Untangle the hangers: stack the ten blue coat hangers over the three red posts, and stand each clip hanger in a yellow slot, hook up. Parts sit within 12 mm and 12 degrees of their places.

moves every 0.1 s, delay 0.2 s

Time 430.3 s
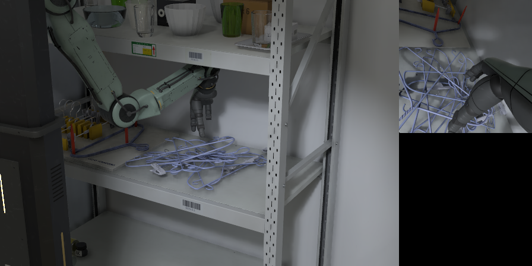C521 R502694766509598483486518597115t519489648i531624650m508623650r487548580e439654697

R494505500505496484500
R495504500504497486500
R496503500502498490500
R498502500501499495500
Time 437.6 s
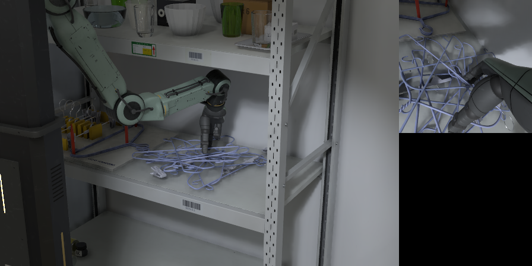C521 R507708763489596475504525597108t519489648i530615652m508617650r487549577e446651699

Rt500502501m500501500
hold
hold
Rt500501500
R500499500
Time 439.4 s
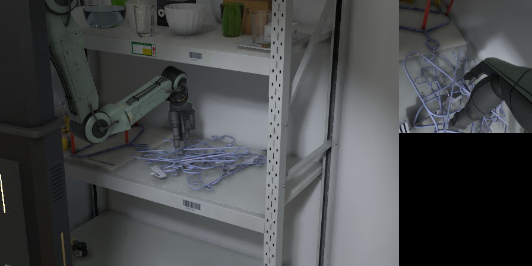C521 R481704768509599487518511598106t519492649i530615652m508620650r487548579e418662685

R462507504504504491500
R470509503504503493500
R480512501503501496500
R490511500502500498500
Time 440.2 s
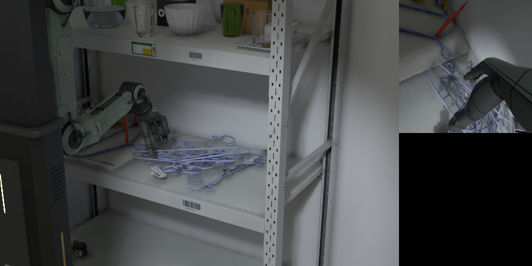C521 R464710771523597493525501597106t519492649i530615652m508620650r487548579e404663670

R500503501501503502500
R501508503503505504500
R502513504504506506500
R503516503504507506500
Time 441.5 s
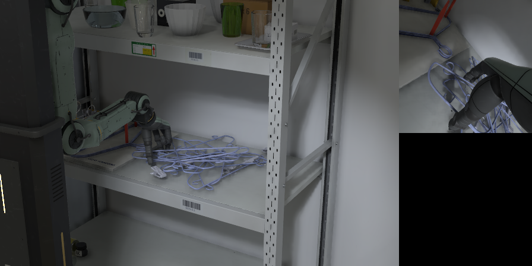C521 R465718772514599498534497594102t520494649i530615652m508617650r487548579e405663671

Rt500504500i500505498m500495500
Rt500504500i500505498m500495500
Ri501508498m500498500
Rt500513501i500503499m500494500r500501498
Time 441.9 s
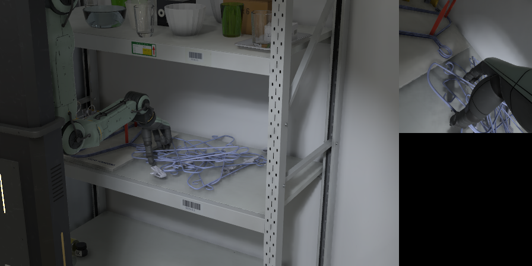C521 R464718772514599498534497594095t520499649i530614652m508612650r487548579e405663671

Rt500522501i500496501m500489500r500500496
Rt500524501i500493502m499487500
Rt500523500i500495501m499484499r500500497
Rm500483499r500500497
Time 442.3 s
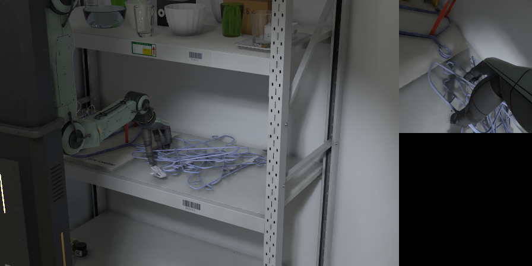C521 R464718772514599498534497594090t520503649i530613653m508613650r487549576e405663671

Rr500500497
Rr500501497
Rr500501497
hold
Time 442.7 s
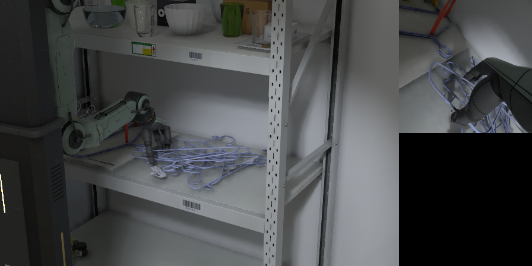C521 R464718772514599498534497594090t520504649i530614653m508613650r487549573e405663671

Rr500501497
hold
hold
R496498498501501500500t499521499r500502499
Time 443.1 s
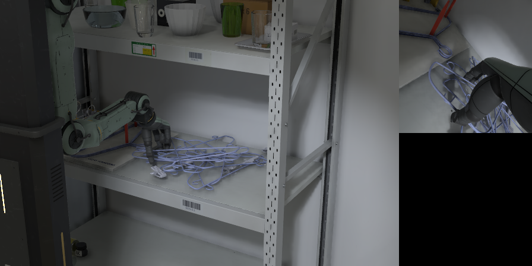C521 R465718772514599498534497594090t520504649i530614653m508613650r487550569e405663671

R491496495503501501500
R486494492502501503500
R482492492500502504500
R479493495494503505500
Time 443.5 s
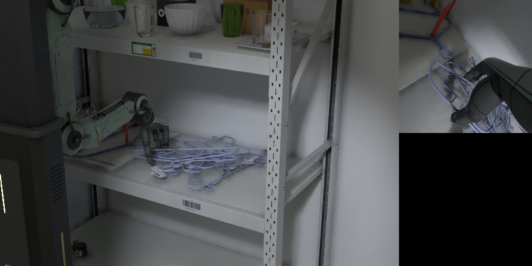C521 R462717771513599500535496593090t520505649i530613653m508613650r487552568e403663667

R479495499489503505500
R481496505492502504500
R482495510497501503500
R482495512499500503500
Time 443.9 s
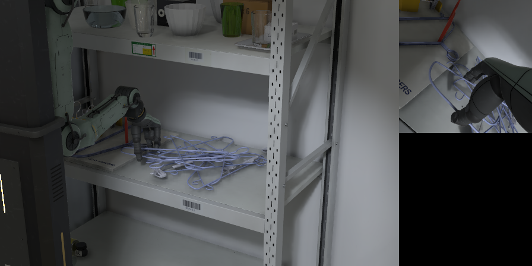C521 R452714769506599490539507592090t520505649i530613653m508613650r487552568e404663669

R481495513501500503500
R481495514501500504500
R482495513
R486497510500501502500
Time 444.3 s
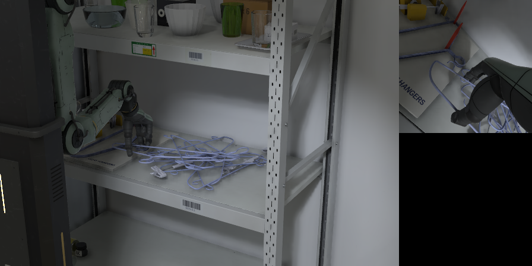C521 R444712774501599490539509592090t520505649i530613653m508613650r487552568e405663672

R490498507501501502500
hold
R499499501
hold
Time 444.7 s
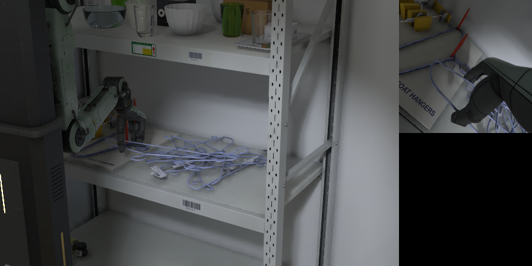C521 R438711778498600491540509591090t520505649i530613653m508613650r487552568e406663673

hold
R496501502
R491501504500501500500
R484502507501502499500
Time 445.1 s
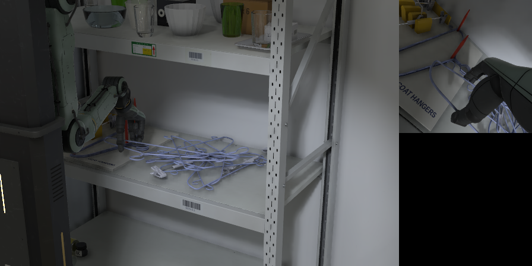C521 R437711779498600491540509591090t520505649i530613653m508613650r487552568e406663673

R479503510502502498500
R477503511502502498500
R477502512502503498500
R477502512502503499500
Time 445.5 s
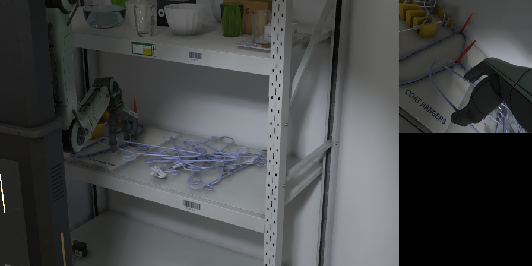C521 R429712783500600493543506590090t520505649i530613653m508613650r487552568e405663674

R478502511502503500500
R479500512502504500500
R480499513501504500500t498521500
R480498513501504500500
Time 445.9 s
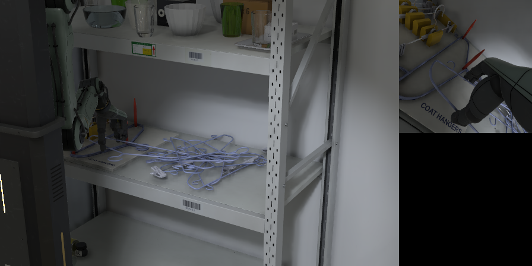C521 R419713789501600496548503588090t520505649i530613653m508613650r487552568e405663677

R479499512501505501500
R478498513501505501500
R478497513501504500500
R479494512501504499500
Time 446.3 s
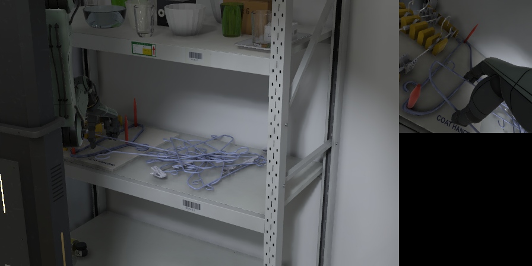C521 R410712794500600497555502584090t518504649i530613653m508613650r487552568e404663683

R482492510501503499500t501521500i500495500
R486491508
R491493504500501500500
R495496502
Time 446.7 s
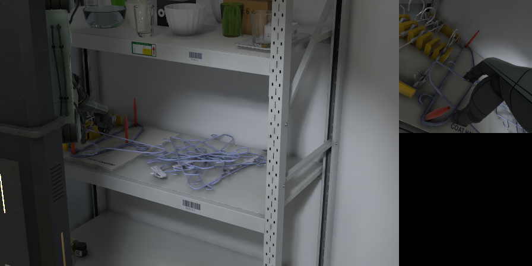C521 R402709799502600499558500581089t519504649i530612652m509613650r487552568e402662688

R499499501500500500500
hold
hold
R501497499500500499500
R501493499499500498500
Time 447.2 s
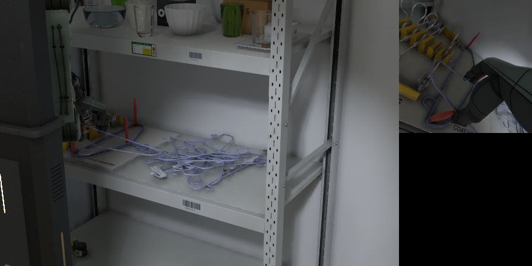C521 R401708800502600499559500581089t519504649i530612652m509613650r487552568e402662689

R501487499498500497500
R501481499498500496500
R503478498497500496500
R505476497497499495500
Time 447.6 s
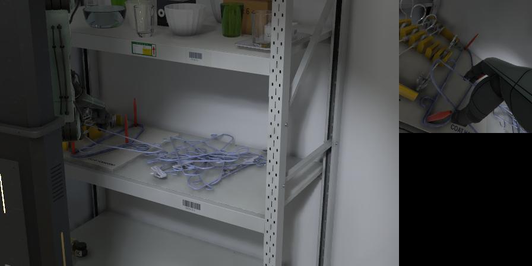C521 R401704799505600497559499581089t519504649i530612652m509613650r487552568e401662691

R506476497498498495500
R506479496498498496500
R506486497
R504492498
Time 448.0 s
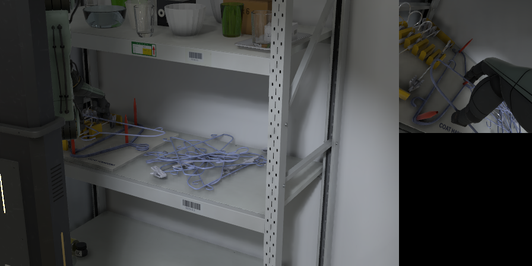C521 R404694798512599494557498582089t519504649i530612652m509613650r487552568e400661693

hold
R500499500499500499500
hold
hold
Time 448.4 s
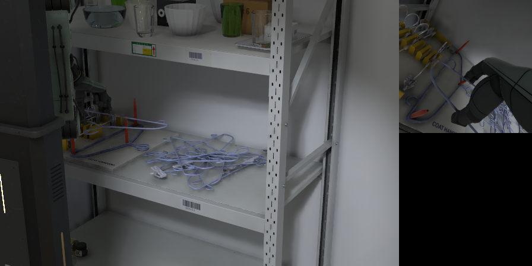C521 R405691797513599493557498582089t519504649i530612652m509613650r487552568e400661694

R500500500501497500500
R500499500502493500500t502521500
R501498499504486501500
R501496499507479502500
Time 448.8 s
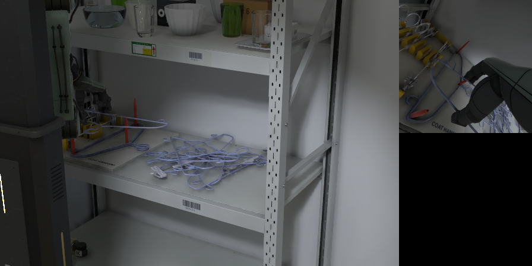C521 R405691797514599494554497584089t519504649i530612652m509613650r487552568e401661692

R502496498508475502500
R502495498508473501500
R502496499508473501500t499521500
R502497499508474502500
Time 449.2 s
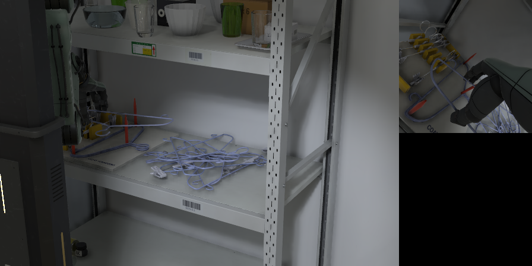C521 R405689797512599508524490597089t521504649i530612652m509613650r487552568e404663680

R502497499508475502500
R503496500508475502500
R502497502505475501500
R501500506502475499500
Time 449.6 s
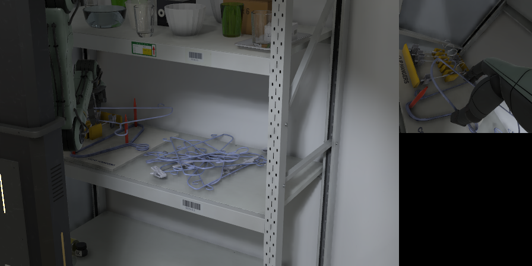C521 R406687797504597523484478596089t521504649i530612652m509613650r487552568e405663674

R500502511498475496500
R499504514494475493500t498521500m500483498
R498505516493475491500
R497505516492476491500
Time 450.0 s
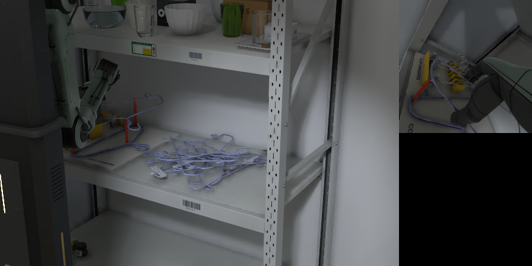C521 R406688801498597524448479583089t521504649i530612652m509613650r487552568e409662687

R497504512493481492500
R498502507496489495500
R499500503498495498500
hold
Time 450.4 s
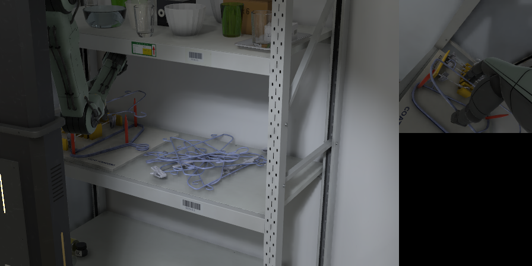C521 R405690806505599514422495563089t520504649i530612652m509613650r487552568e412658703

hold
hold
R501504500500500500500
R501509500
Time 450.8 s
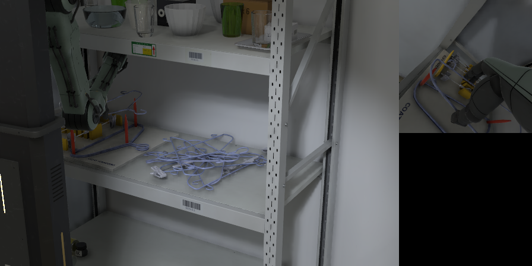C521 R405690807505599513421496561089t520504649i530612652m509613650r487552568e412658704

R501516500499500500500
R501523500
R501528500
R501531500500500500500
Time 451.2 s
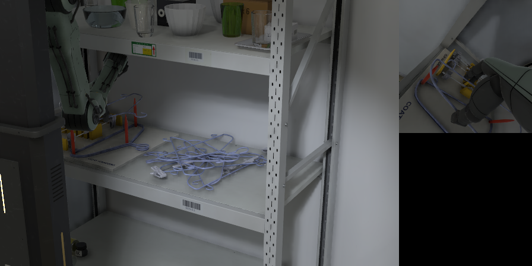C521 R405695807505599512421497561089t520504649i530612652m509613650r487552568e412658704

R500533500499500499500
R500535500
R499535500500500498500
R499531499500500498500
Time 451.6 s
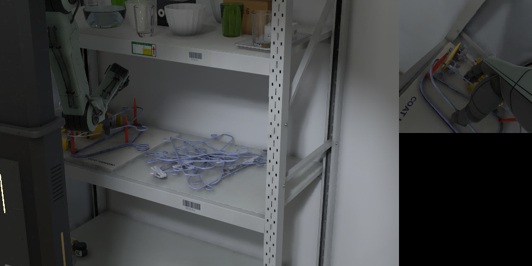C521 R405710807506599510421498561089t520504649i530612652m509613650r487552568e412658703

R500521499
R500511500
R500504500
hold
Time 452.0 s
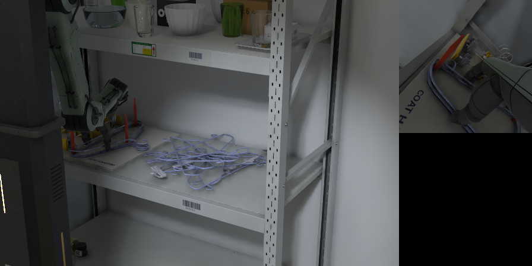C521 R405722807507599509420500561089t520504649i530612652m509613650r487552568e411658703

hold
hold
hold
hold
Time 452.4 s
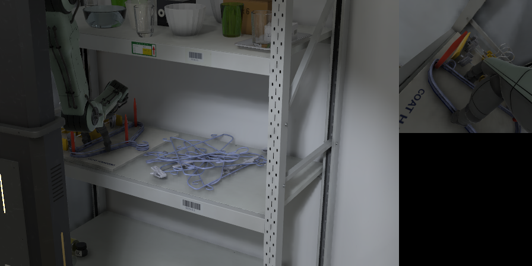C521 R405722807507599510421500561089t520504649i530612652m509613650r487552568e411658703

Rt500511501i500498501m500491500
Rt500499500i500499500m500499500
Ri500501500m500501500
hold
Rt500501500i500502500m500501500
Rt500499500m500501500
Rt500495500i500503499m500505500r500500501
Rt500490500i500506499m500509500r500498505
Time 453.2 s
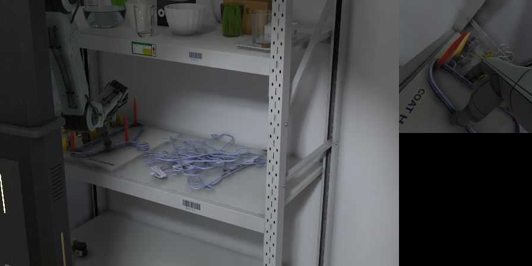C521 R405722807507599510421500561094t520501649i530614652m509615650r487552568e411658703

Rt500491499i500508498m499506500r500499506
Rt500495499i500507498r500499506
Rr500499506
Rr500498505
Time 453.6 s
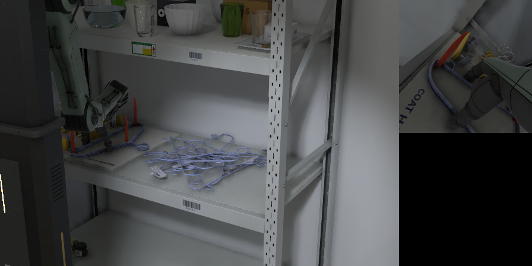C521 R405722807508599510421500561111t520492649i531622650m508623650r487551573e411658703

Rr500498504
Ri500499500
R500498500i500498501
R500494500
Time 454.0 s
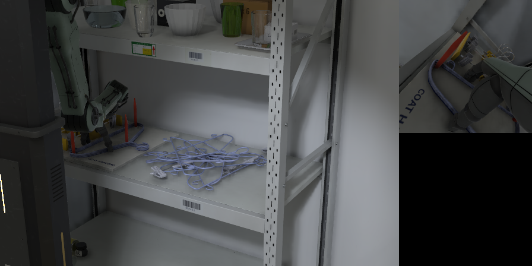C521 R405722807508599510420500561114t520491648i531624649m508623650r487548579e411658703

R500485500
R500473500
R500471500
R500481500
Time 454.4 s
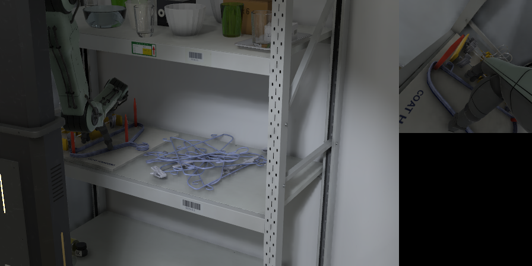C521 R405717807508599510421500561113t520491648i531622650m508623650r487548580e411659702

R500491500499500500500
hold
hold
hold
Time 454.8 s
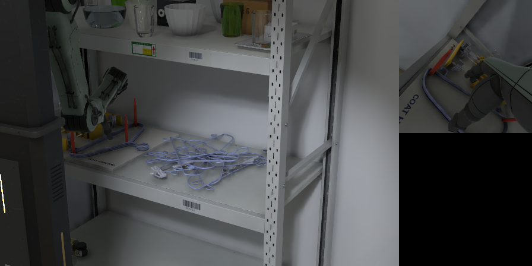C521 R405710807508599510421500561113t520491648i531622650m508623650r487548580e411658703

hold
R503498501501503500500t500499500i500501500m500501500
R507495504501507501500
R515490508503514503500t500499500
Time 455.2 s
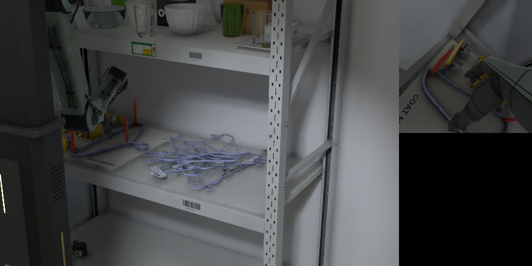C521 R406710807508599510422500562113t520490648i530622650m508623650r487548580e411658702

R523485512505521504500
R527483513505525504500
R528481515505527504500
R529481515506528504500
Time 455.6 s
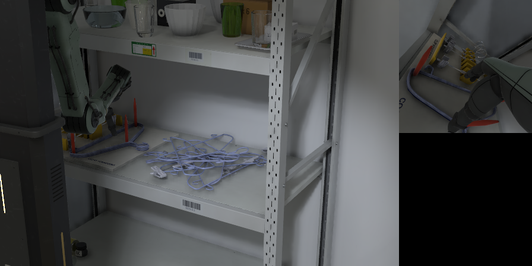C521 R415704812506599513443492582114t520489648i530622650m508623650r487548580e412659699

R530480515506529504500
R529480515506529505500
R528480515506528504500
R528481515506527503500
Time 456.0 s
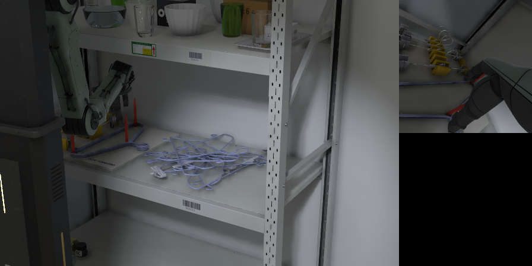C521 R428695819505598519485482597114t520489648i530622650m508623650r487548580e412660698

R527481516506527504500
R527482515506527504500
R528483514505527503500
R530487510504527503500
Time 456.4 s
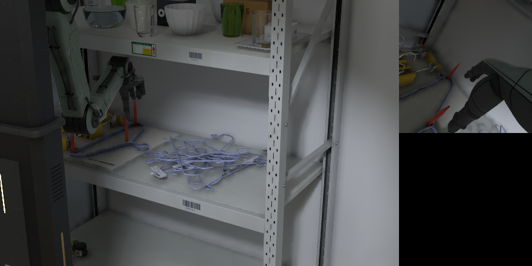C521 R440687825507597525527474593114t520489648i530622650m508623650r487548580e412659701

R533494504504527504500
R538505495502528504500
R542514487500528504500
R544518483500528504500
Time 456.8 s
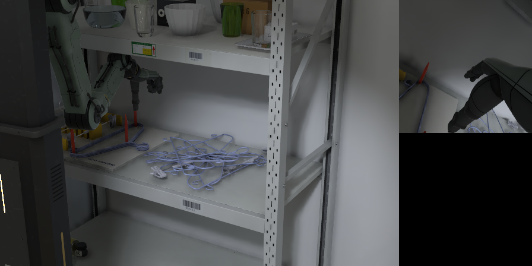C521 R456684827511596526564473572114t520489648i530622650m508623650r487548580e414657706

R545519483500528505500
R545520483499528505500
R545520482499528505500
R547520481499529505500
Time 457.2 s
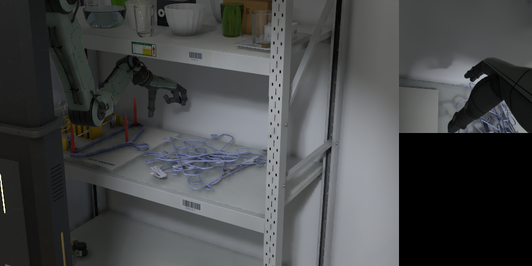C521 R476692819513597521590480539114t520489648i530622650m508623650r487548580e417655710

R549521481499530505500
R548520481499529505500
R545519482499528505500
R540516484499525504500
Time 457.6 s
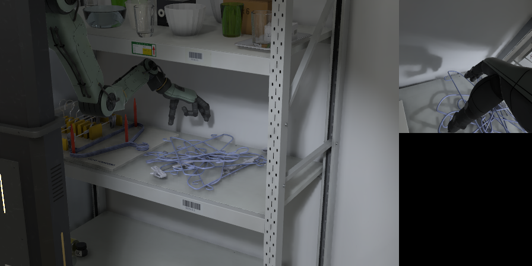C521 R497702811512598516599489496114t520489648i530622650m508623650r487548580e426649720

R535514486499521504500
R528511489499517503500
R518507493499511502500
R509504496499506501500
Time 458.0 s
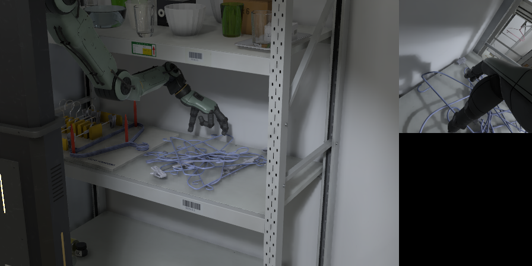C521 R512708805510599512593495464114t520489648i530622650m508623650r487548580e437639730

R503501497
R501499499
hold
hold
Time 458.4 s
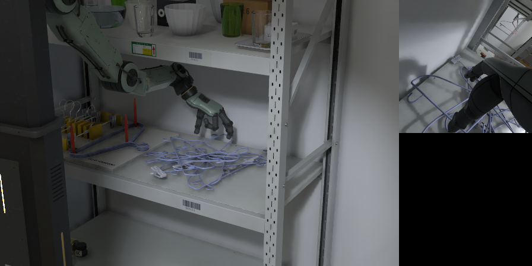C521 R515709803510599510591496459114t520489648i530622650m508623650r487548580e439636733

hold
hold
Re499506499
R500499500e499512498
Re498516497
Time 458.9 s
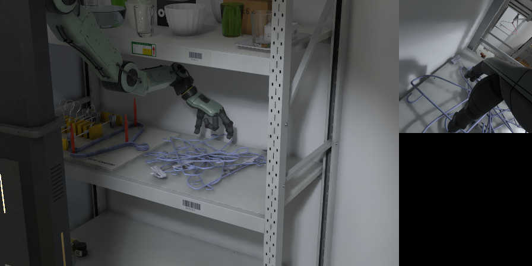C521 R515709803510599510591495459114t520489648i530622650m508623650r487548580e439637733

R500499500e499518498
Re499519498
Re499520499
Re499520499
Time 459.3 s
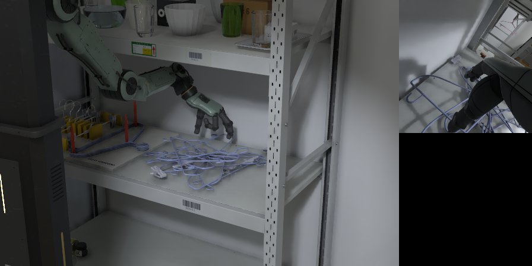C521 R515709803510599510591495459114t520489648i530622650m508623650r487548580e438645731

Re500520500
Re500519500
R500500500e500519501
Re500519501
